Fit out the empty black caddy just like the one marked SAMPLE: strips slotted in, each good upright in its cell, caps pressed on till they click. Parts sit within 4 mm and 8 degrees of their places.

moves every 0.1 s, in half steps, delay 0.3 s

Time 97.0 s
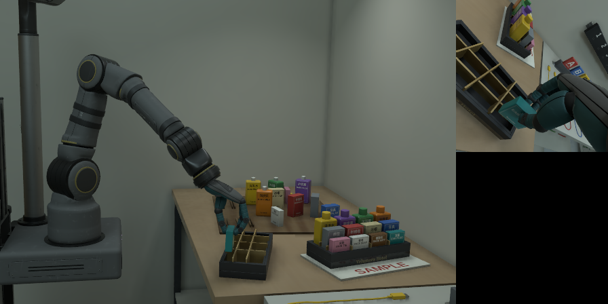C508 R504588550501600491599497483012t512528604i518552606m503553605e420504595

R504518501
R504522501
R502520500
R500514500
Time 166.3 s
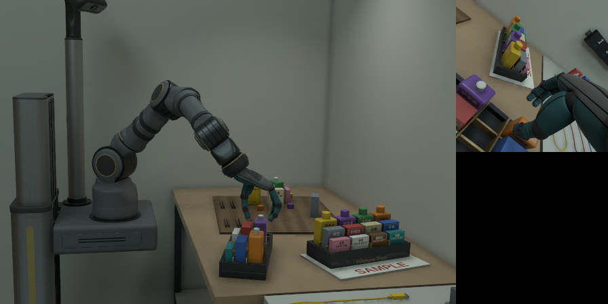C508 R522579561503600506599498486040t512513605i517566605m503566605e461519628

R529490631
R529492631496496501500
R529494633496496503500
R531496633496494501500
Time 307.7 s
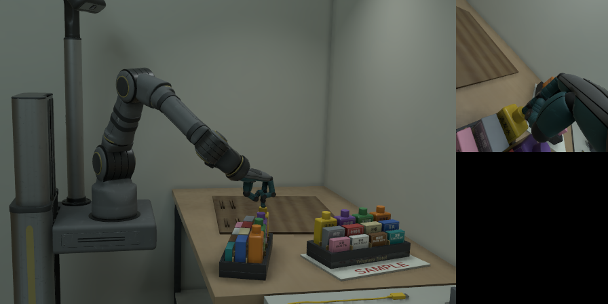C508 R525583588520597516591476533000t518537568i514540605m505537562e442512618

R498478486i500501500
R495470462i499500500
R491476435i500499500
R489490423i500499500
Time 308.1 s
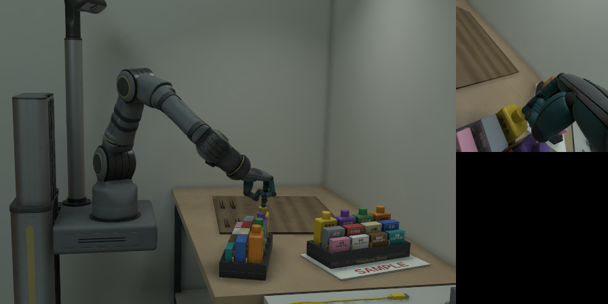C508 R525582588518597516592477533000t518537568i514541605m505537562e441512619

R490500433
R494502460
R500500484
hold
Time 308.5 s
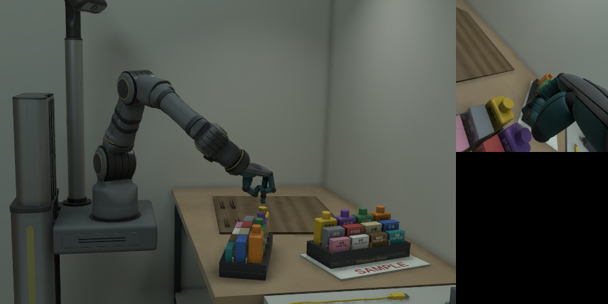C508 R523578578518597516592477533000t518537568i514540605m505537562e443515613

hold
hold
R500510500
R500518500
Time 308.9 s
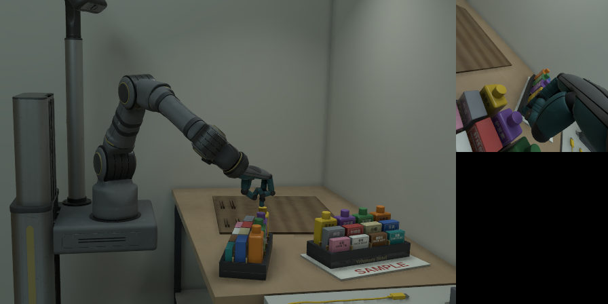C508 R523579574518597516592477533000t518537568i514540605m505537562e443516612

R500526500
R502528502
R502528502
R502526502
R500532500
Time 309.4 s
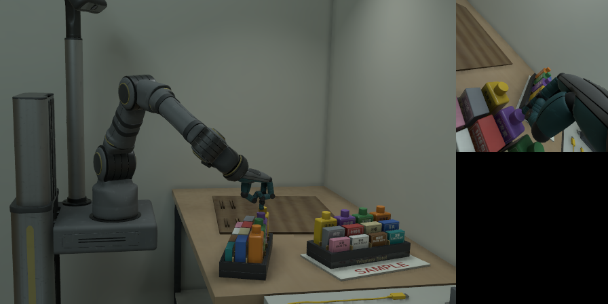C508 R523582574518597516592477533000t518537568i514540605m505537562e444516611

R500536500
R502538500
R502534502i500501500
R502524502
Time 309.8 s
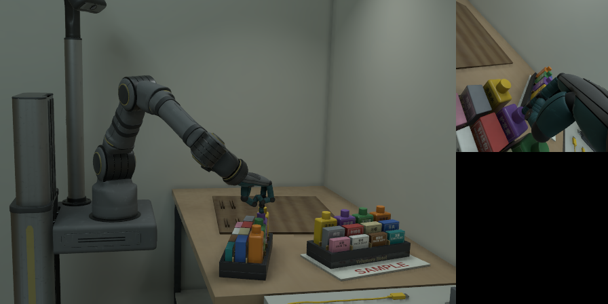C508 R523583574519597516591476533000t518537568i514540605m505537562e444517611

R502510502
R502494500i500501500
R501480496
R497472476i500501500
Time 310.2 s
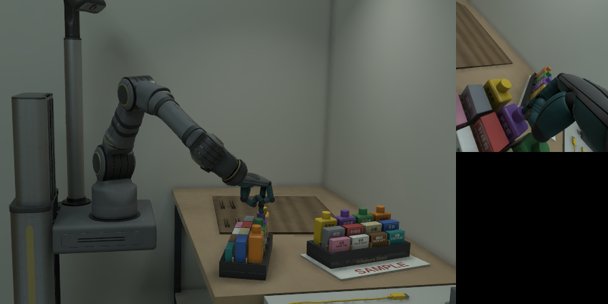C508 R523583574520597516591476533000t518537568i515540604m505537562e444517611

R493470451i500501500
R490484431i500501500
R489496427i499500500
R493502449i499500500
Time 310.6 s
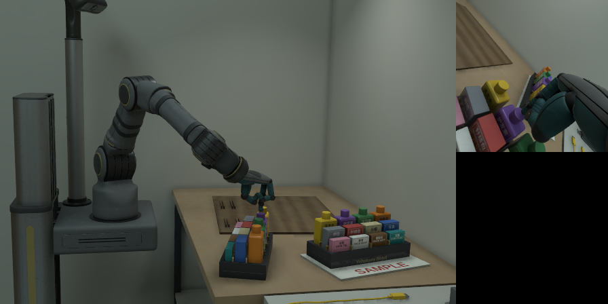C508 R522580572518597516592477533000t518537568i515538604m505537562e444517610

Ri500501501
Ri500502501
hold
hold
